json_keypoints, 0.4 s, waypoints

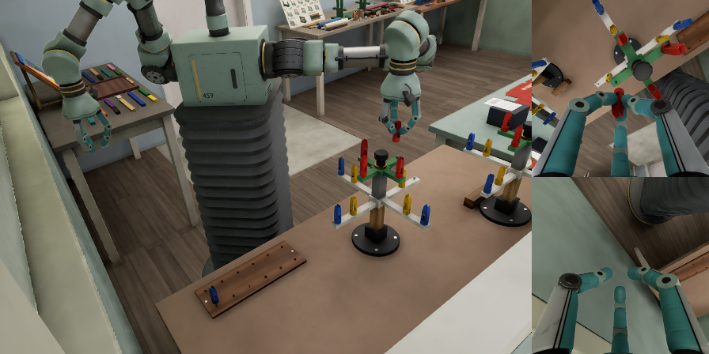R 369 -298 364, 0 0 -100, 37 93 0, 26, tips 0 -21 146, 18 10 146, -19 10 147. L 274 519 355, 0 -1 -100, 61 -80 1, 7, tips 0 10 145, 12 -7 145, -9 -5 146. Base. Camera 1203 400 829, -81 -21 -55, -18 98 -10
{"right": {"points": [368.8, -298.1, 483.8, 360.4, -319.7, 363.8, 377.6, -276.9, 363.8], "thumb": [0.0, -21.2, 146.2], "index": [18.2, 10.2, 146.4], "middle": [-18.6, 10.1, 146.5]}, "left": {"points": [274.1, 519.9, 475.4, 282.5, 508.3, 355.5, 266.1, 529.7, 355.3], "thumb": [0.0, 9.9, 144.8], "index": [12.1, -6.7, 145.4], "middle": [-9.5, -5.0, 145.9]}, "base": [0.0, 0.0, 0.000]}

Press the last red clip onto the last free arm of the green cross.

{"right": {"points": [369.9, -297.7, 483.6, 361.4, -319.4, 363.6, 378.7, -276.3, 363.6], "thumb": [0.0, -20.3, 145.4], "index": [18.2, 10.4, 146.4], "middle": [-18.8, 10.3, 146.7]}, "left": {"points": [268.5, 528.9, 435.8, 275.4, 521.6, 315.8, 261.6, 536.1, 315.8], "thumb": [0.0, -2.7, 137.5], "index": [-8.7, 2.8, 132.4], "middle": [11.4, 4.5, 132.0]}}
